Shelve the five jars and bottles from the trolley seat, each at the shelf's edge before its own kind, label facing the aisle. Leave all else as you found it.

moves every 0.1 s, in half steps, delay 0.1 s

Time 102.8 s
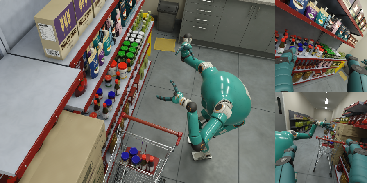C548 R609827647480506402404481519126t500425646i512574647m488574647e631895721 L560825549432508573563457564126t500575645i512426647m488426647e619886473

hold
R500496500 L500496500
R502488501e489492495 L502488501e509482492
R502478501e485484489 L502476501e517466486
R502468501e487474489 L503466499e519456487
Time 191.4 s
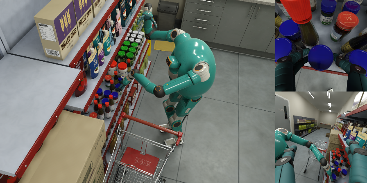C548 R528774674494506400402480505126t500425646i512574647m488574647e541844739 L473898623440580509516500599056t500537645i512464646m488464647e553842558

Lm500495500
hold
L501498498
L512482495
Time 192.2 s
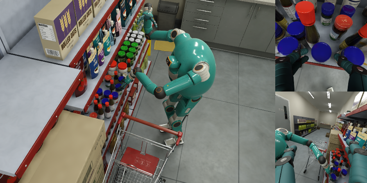C548 R528774674494506400402480505126t500425646i512574647m488574647e541843739 L479891621440579510516500599068t500543645i512458646m488459647e554840551

L586448466503512511500
L592450462502516513500
L590454461504516514500
L587460462504516514500
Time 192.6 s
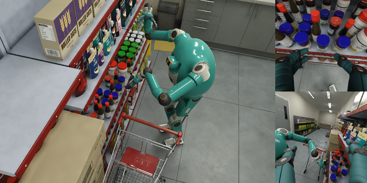C548 R528774674494506400402480505126t500425646i512574647m488574647e541843739 L497879614435574516525500597068t500543645i512458646m488459647e561839534

L580462466505514512500
L570466470503510509500
L560472475500508506500
L546480481499504502500
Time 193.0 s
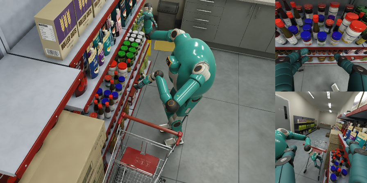C548 R528774674494506400402480505126t500425646i512574647m488574647e541843739 L514871607431567525534499594068t500543645i512458646m488459647e573837519

L534484485
L519490493
L505498497
hold
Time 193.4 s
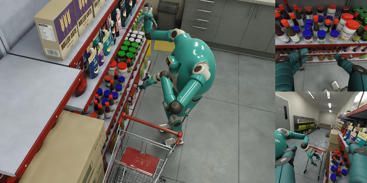C548 R528774674494506400402480505126t500425646i512574647m488574647e541843739 L522867603430567527536500593068t500543645i512458646m488459647e577835514

hold
hold
hold
hold
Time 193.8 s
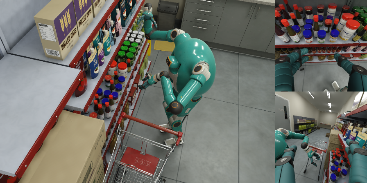C548 R528774674494506400402480505126t500425646i512574647m488574647e541843739 L522867603430567526535500593068t500543645i512458646m488459647e577835514

hold
hold
hold
hold
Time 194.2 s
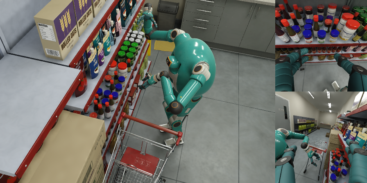C548 R528774674494506400402480505126t500425646i512574647m488574647e541843739 L522867603431567526535500593068t500543645i512458646m488459647e577835514

done
